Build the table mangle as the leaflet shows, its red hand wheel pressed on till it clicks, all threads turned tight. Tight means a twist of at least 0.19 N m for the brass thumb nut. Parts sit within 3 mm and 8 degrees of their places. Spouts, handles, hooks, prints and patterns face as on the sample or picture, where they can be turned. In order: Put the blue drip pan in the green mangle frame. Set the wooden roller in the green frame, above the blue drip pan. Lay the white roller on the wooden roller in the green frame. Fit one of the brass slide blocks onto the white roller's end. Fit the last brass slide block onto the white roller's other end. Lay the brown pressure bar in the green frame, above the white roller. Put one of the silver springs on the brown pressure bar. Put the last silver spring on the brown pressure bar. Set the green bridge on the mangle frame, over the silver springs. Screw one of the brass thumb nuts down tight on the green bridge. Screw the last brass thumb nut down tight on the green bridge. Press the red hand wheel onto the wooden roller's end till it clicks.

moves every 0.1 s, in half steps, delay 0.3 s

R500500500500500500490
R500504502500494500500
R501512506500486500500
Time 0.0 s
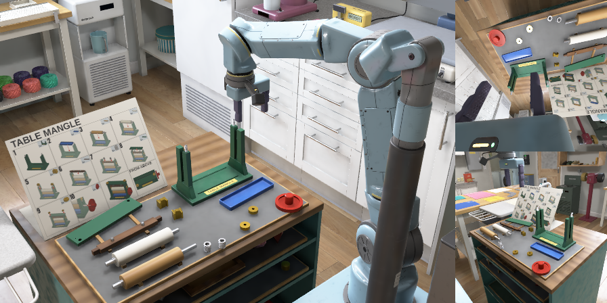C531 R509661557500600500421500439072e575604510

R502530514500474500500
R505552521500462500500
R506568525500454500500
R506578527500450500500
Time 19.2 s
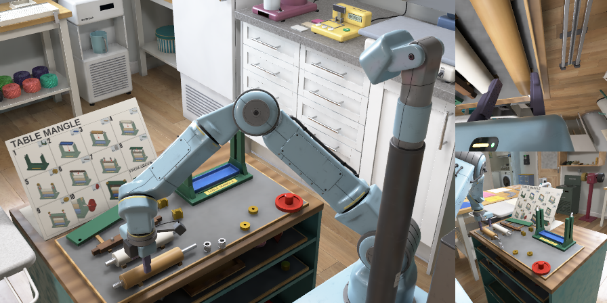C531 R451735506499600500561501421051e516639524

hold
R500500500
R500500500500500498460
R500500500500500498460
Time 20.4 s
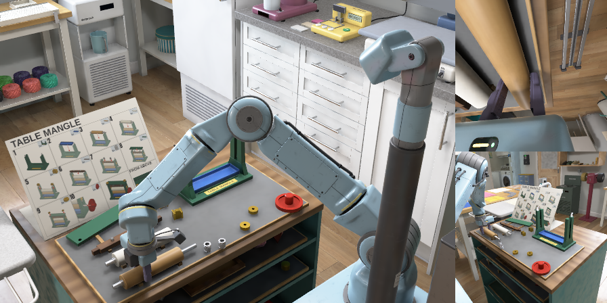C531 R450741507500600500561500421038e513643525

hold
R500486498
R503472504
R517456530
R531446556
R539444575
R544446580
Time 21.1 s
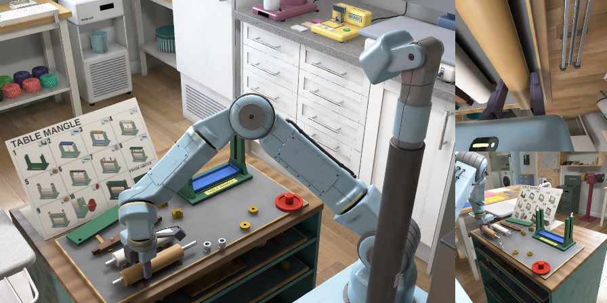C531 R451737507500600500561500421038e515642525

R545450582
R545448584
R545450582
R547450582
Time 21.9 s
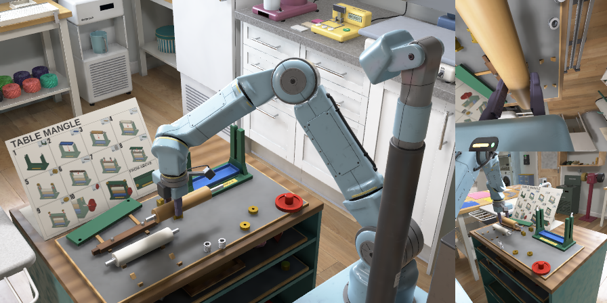C531 R471714544500600500561500421038e542625538

R547450582
R545450582
R545450584
R543452585
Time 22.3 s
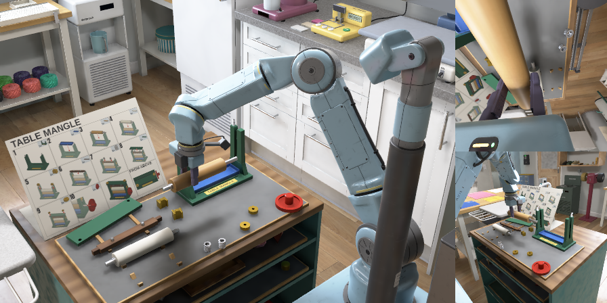C531 R480705559500600500561500421038e551623541

R539454587
R530456591
R508466592
R485482589
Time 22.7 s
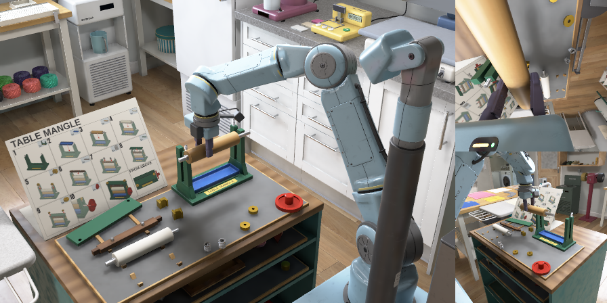C531 R489695577500600500561500421038e559621544

R470520573
R471554551
R481558523
R493542507
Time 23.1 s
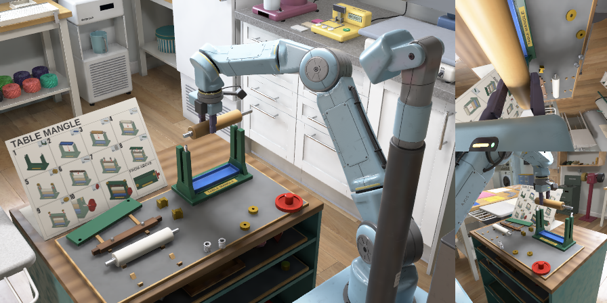C531 R489689597500600500561500421038e557627551

R498520500
hold
R500500498
hold
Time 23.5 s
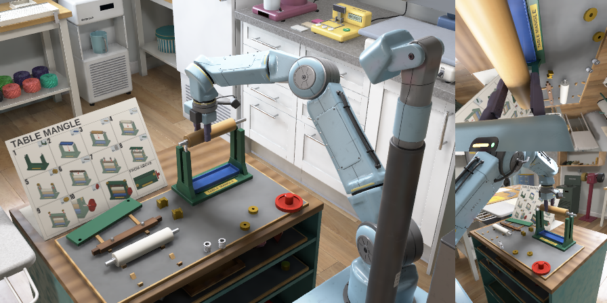C531 R486700602500600500561500421038e552635557

hold
R500506500
R502514500
R502524500
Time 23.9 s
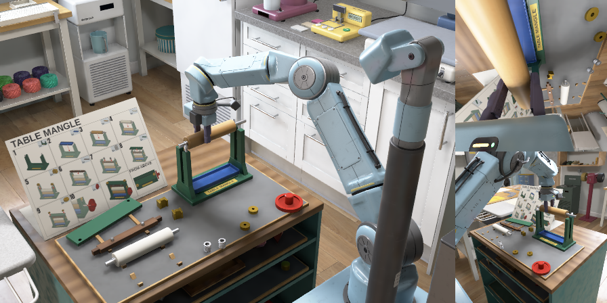C531 R486701602500600500561500421038e552635558

R500528500
R500546500e500518516
R500562500
R500574500
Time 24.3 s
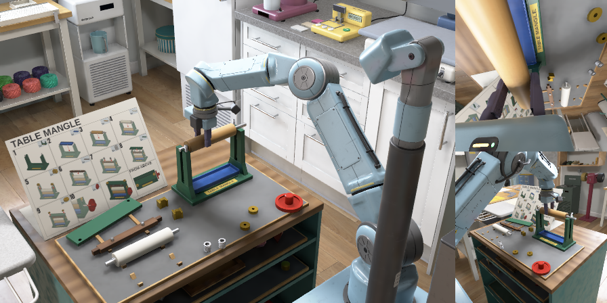C531 R486705602500600500561500421038e552636558

R500572500502500500500
R500568500
R500558500
R500542500
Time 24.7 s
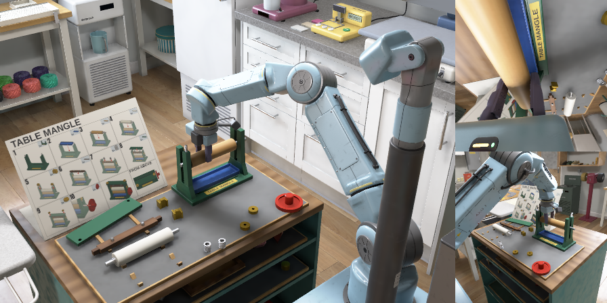C531 R486719602500600500561500421038e552640562

R500522500
R500508500
hold
hold
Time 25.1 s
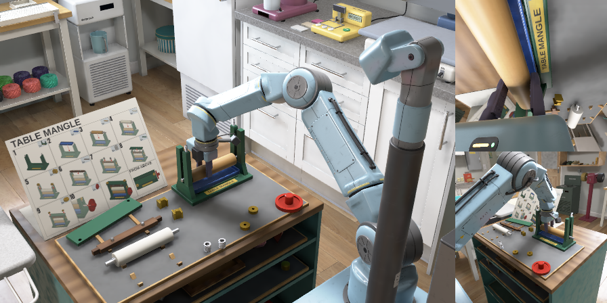C531 R486731602500600501561500421038e550646565

R500502500500500500510
R500502500500500500509
hold
hold
hold
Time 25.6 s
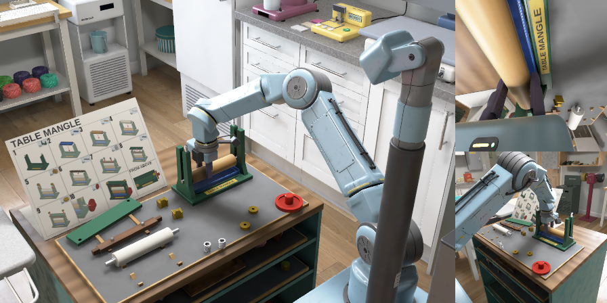C531 R486731602500600501561501421040e550646566

R500500500
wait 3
R502490498
R503478495
R502460498
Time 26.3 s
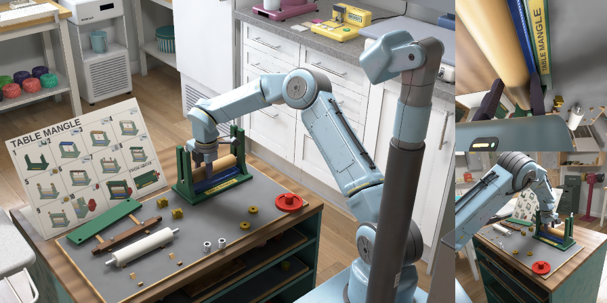C531 R486731602500600501561500421047e550646566

R505446495500500500504
R525456466
R551476432
R562490416e553436464
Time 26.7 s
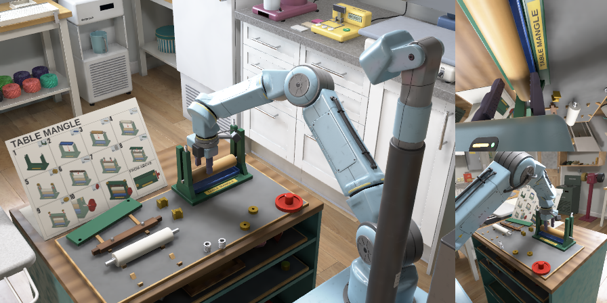C531 R487725601500600501561501421047e551644564

R558496413
R535502406
R505504396
R469506401
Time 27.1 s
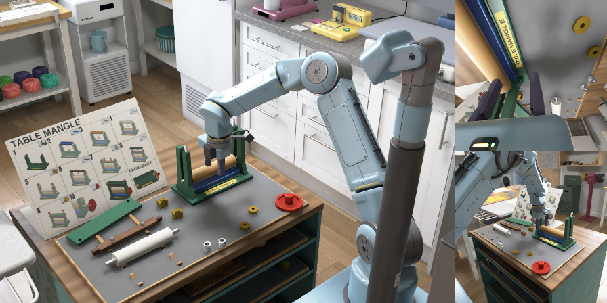C531 R497720587500600501561501421051e559632557

R445508413498500500500
R424508424
R417508431
R413508432
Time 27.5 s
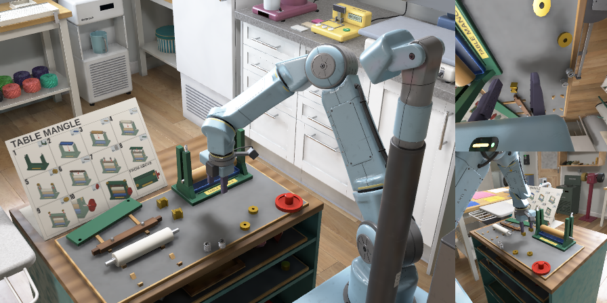C531 R494722564500600501561501421051e557624547

R416510436
R414510436
R413510434e433534482
R413508434
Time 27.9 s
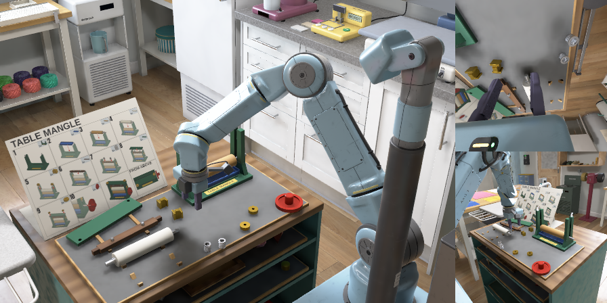C531 R478723551500600500561500421051e547627544

R414510436
R416510436
R424512440
R443514456
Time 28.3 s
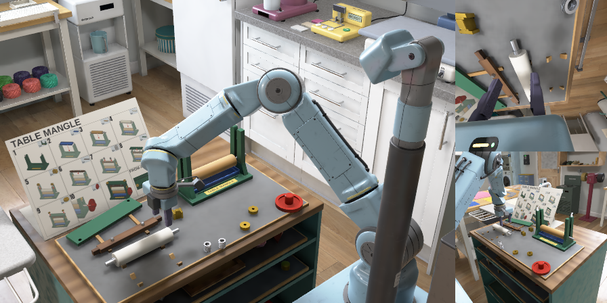C531 R459725537500600500561500421051e532634540

R464514473
R484508488
R495504497
hold
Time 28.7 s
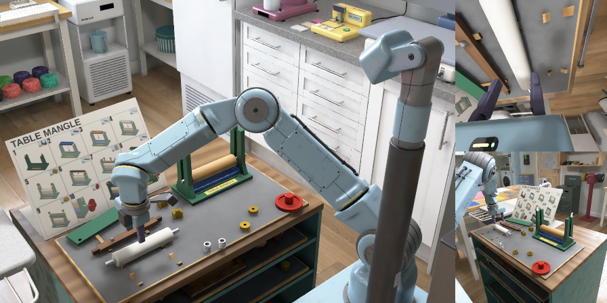C531 R445728526500600500561500421051e518642533

hold
R500516502
R498534502
R498544502
R498544500
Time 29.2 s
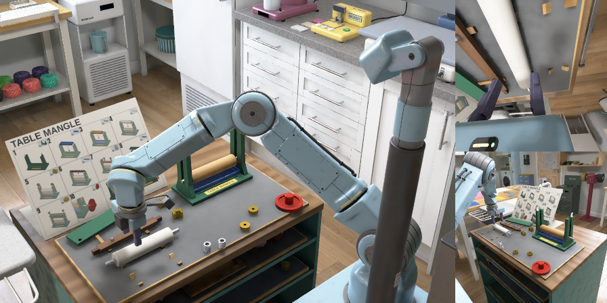C531 R443729525500600500561500421051e516644532

R498538502
R498530502
R500516502
hold
